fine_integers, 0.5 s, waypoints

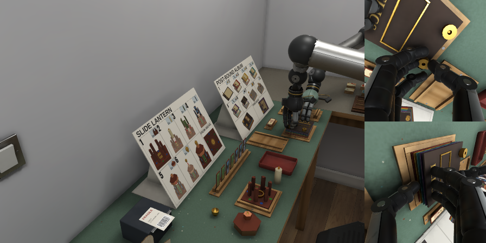R 434 -112 37, 4 71 -70, 3 70 71, 17, tips 0 -18 145, 23 17 147, 0 16 146, -23 16 146. L 468 0 54, 0 0 -100, -48 88 0, 12, tips 0 13 143, 23 -4 142, 0 -17 147, -23 -2 142. Base. Camera 238 1344 785, 45 -76 -47, -87 -49 -5
43442,-11222,3747,616,28770,11993,1681,0,-1803,14492,2303,1679,14666,0,1648,14643,-2303,1639,14619,46754,-9,5430,-7821,30414,66,1171,0,1265,14327,2303,-396,14245,0,-1676,14728,-2303,-151,14223,0,0,0

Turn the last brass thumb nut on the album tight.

43348,-11268,3320,627,28853,11867,1518,0,-1836,14502,2303,1333,14641,0,1436,14573,-2303,1573,14601,46781,-123,5330,9328,30020,13,0,0,-223,13638,2303,-402,14318,0,227,14021,-2303,-43,14289,4,-17,-5
